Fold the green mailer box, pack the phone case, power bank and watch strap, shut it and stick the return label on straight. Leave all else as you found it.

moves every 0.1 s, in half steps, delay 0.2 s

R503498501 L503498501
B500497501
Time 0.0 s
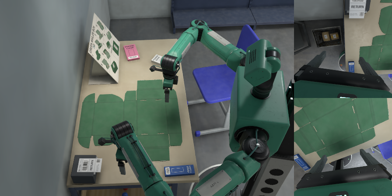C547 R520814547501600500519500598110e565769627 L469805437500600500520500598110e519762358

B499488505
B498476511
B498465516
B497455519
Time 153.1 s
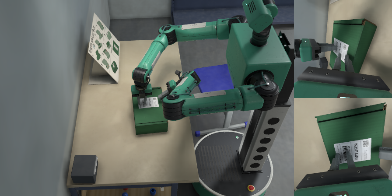C547 R483840553500600500599500512022e523783636 L511834557420559491559581506012e523767482

L531540501e503532517
L508550498e505530513
L489548497
L477534497
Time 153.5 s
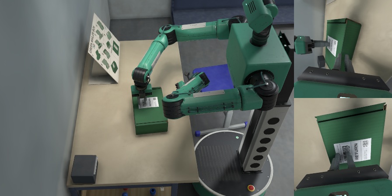C547 R483840553500600500599500512022e523783636 L522839558420559491559581506012e523773488

L484518496
hold
hold
hold
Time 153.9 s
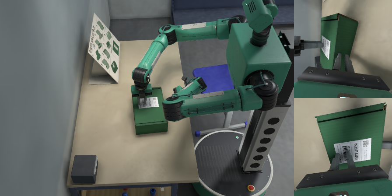C547 R483840553500600500599500512022e523783636 L519847558420559491559581506012e524777487

hold
hold
L499500498
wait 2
L500498500
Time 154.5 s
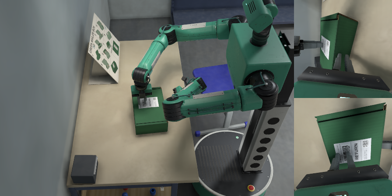C547 R483840553500600500599500512022e523783636 L519847558420559491559581506012e524777487

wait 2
R512510500
R529508502
R544508504
R552506506
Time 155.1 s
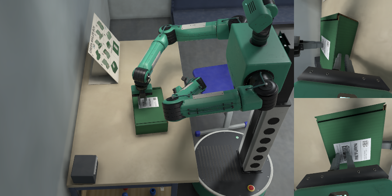C547 R484840553500600500599500512021e523783637 L518847558420559491559581506012e524777487

R551504507
R548504507 L499500498501498502503
R548504507
R548504507 L499498498500500500500
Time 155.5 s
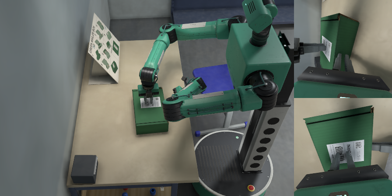C547 R493840554499600500599501512021e524784641 L519847558420559491559581506012e524777487

R538504506
hold
R510504501
hold
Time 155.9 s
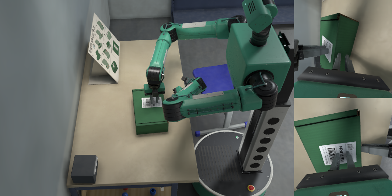C547 R501840555499600500599501512021e525785644 L519847558420559491559580507014e524777487

hold
R502470515501496497507 L507490500
R497438534501492497521 L514478501500500500508
R487434561500488500500 L517458502500500493500
R484452584500484500516 L513440499503498485515
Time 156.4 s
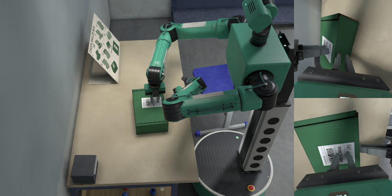C547 R501838556500600500599500513028e526784646 L519847558420559491559581507015e524777487

R480464600500480500500 L502428483504494479500e497454448
R478468601500478500516 L494430462508488474514e503452426
R478470601500478500500 L486442432512478472500
R480470600500478500516 L483460408513468471513
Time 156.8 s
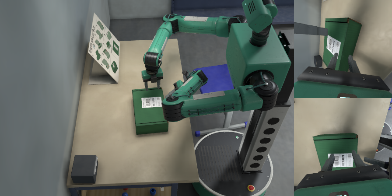C547 R498827573500600500597500525058e530777660 L521835557426567490566574509035e523770482

R478468601502478499500 L482468395512464470500
R479470595502480499500 L481470393512464470514
R488482558500488500500 L481470396513464471500e549484386
R498494520 L481470396513464471514e554480394
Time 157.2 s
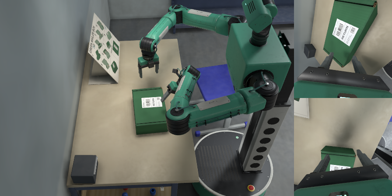C547 R492821596501600500591499541090e539772676 L517825539446583484577556530062e528765458

R502498499 L481468396513462471500
L485472402513466474500
L490482439507478484500
L497492479501492495500
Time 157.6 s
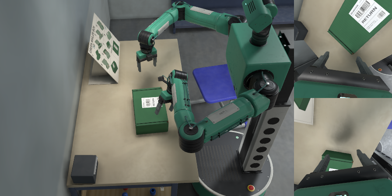C547 R491819603501600499589499546090e542771680 L512819517471594481575535556090e540762435

hold
hold
hold
hold
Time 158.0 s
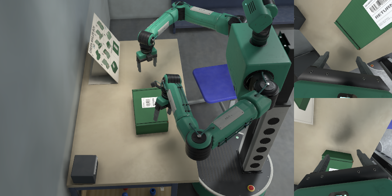C547 R491819603501600500589499546090e542771680 L511816509480596482572527564090e544761428

L504500500
L504500500
hold
hold
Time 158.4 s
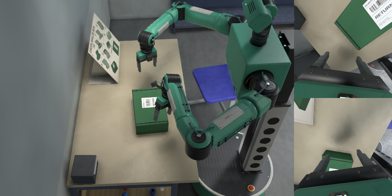C547 R491819603501600500589499546090e542771680 L511816509480596482572528564090e544761428

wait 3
R515508470504476511489 L463510519506480494505
R528516442509452523478 L421522539514458487510
R530520429509444527500 L401528549515450486500
R530520429507444528488 L401528549516450488505
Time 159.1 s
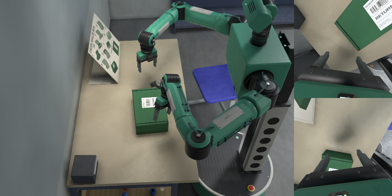C547 R492819601498600501586501551086e542771679 L508817511482597482569525568091e542762430

R535518429507444528500 L404524549516450488500e460522574
R535516429509444527490 L407524550516450488504e461520581
R530518425509444527500 L411526550515452489500
R521520421511444526490 L422532548512454488500
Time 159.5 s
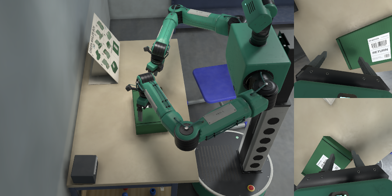C547 R498824586477597502556512582056e537773673 L487824521499599490541510591105e534768445

R508524414515446526500 L446544546508456486500
R495526408517448525494 L469554546505460488500
R489528418517458520500 L489564537499468491500
R490528439515470517500 L501566525499478494500
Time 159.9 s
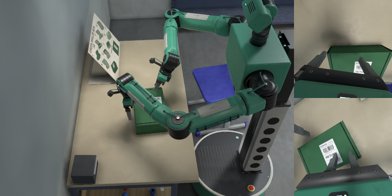C547 R502829569458591497515510598036e531775662 L470831532512599499508500600109e527774463

R495530464508482509500 L509562516498488497500e501532530
R498532485502492503500 L511552507e504522514
R501530497 L514530504
R501526502 L515512503
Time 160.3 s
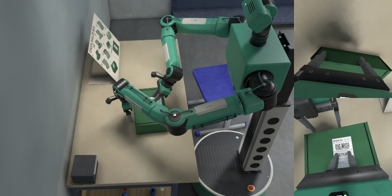C547 R499836555449586495490500599030e525776650 L469845538518598501490501599109e527781472

R493516500500500500500
R483516498 L510502501502500499500
R473516497
R467516499
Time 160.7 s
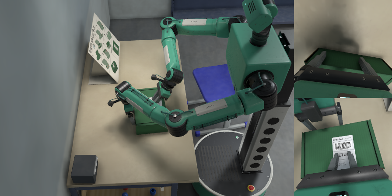C547 R499839554448585494488500599030e525778649 L471849538516599501489501599109e527783472

R467516499
R469516499
R479516500
R487516501
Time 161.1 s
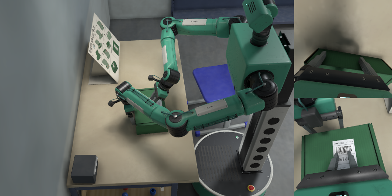C547 R495839554448585494488500599030e525778648 L471850538516599502489500599109e527783471

R489516502
hold
hold
hold
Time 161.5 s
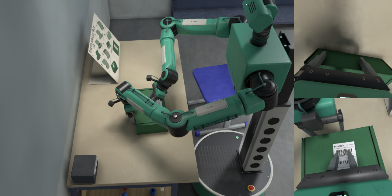C547 R493839553448585494488500599030e525778648 L471850538516599502489500599109e527783471

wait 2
R498504504 L503498501
R499494505 L497494499
R500486507 L496472489
R500480504 L499448478
R497484499 L504432459
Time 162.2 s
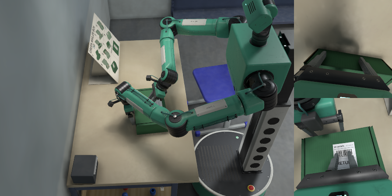C547 R492839554449586494488500599030e525777648 L470850538517599502489500599109e527783472

R491490496 L506426439499500503496
R484494496 L512434414499500505500e517466423
R480498498 L519446401500500507496e526470410
R477500497 L524452391500500507500e537478404
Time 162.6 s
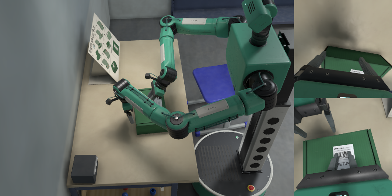C547 R491836554448585494489500599030e525776649 L470837530516599501490500599105e528777463

R479502496 L527456392500500507495e541476409
R485506497 L535460398498500508500
R490514499 L546466408499500510494
R496522500 L558470422498500513500
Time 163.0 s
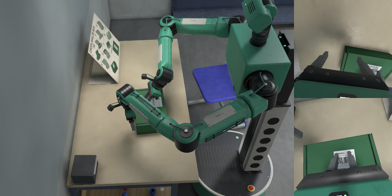C547 R486836553448586494489500599030e524775648 L474826507510599501490500599096e536771442

R500526500 L562474436498500513500
R504520502 L542484464
L513496490
hold
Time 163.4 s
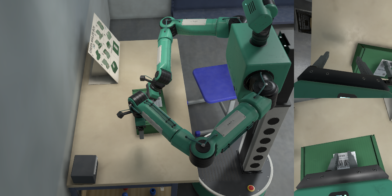C547 R484839553448585494489500599030e525777647 L485819490501600500490500599090e550768422

hold
hold
hold
hold
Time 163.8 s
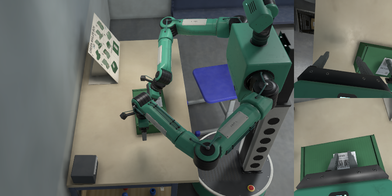C547 R484839553447585494489500599030e524777647 L487819488501600500490500599090e551768421

hold
L497498502
hold
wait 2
R504494507
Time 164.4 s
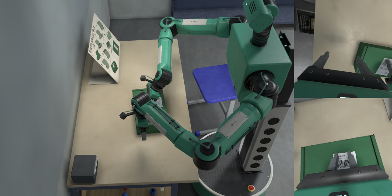C547 R484839553447585494489500599030e524777647 L487819488501600500490500599090e551768421

R507468517500500496513
R512448544499500494500
R522446573499500491523
R528454595502500487500
R528462607504500486516
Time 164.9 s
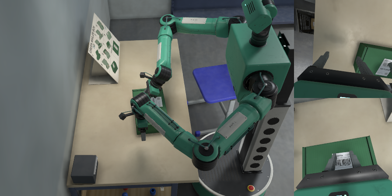C547 R485834557450586494489500599043e525773652 L486819488501600500490500599090e551768421

R525466610501500486500
R525464613501500486515 L501500502
R527466614503500485500
R527466605504500486500
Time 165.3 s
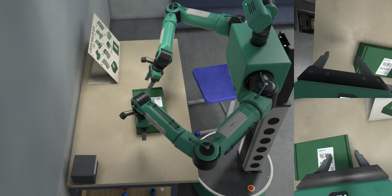C547 R491825579458591495489500599075e535766672 L486819488501600500490500599090e551768421

R519478563502500492500
R508492521
hold
hold
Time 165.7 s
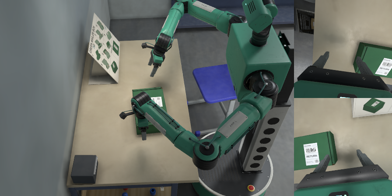C547 R496819599466594496488500599089e548762688 L487819489501600500490500599090e551768421

hold
hold
hold
hold
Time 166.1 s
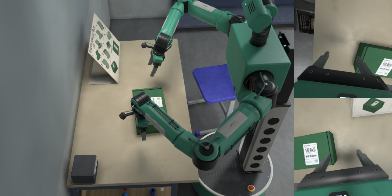C547 R496819599467594496488500599089e548762688 L486819488501600500490500599090e551768421

hold
hold
hold
hold
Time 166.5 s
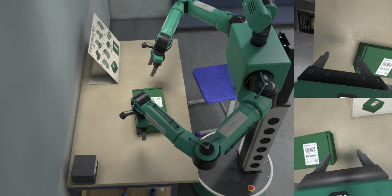C547 R496819599467594496488500599089e548762688 L486819488501600500490500599090e551768421

hold
hold
hold
hold
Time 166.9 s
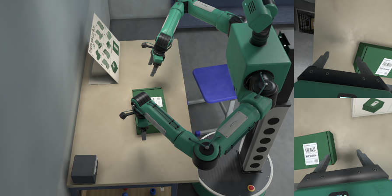C547 R496819599467594496488500599089e548762688 L486819488501600500490500599090e551768421

done
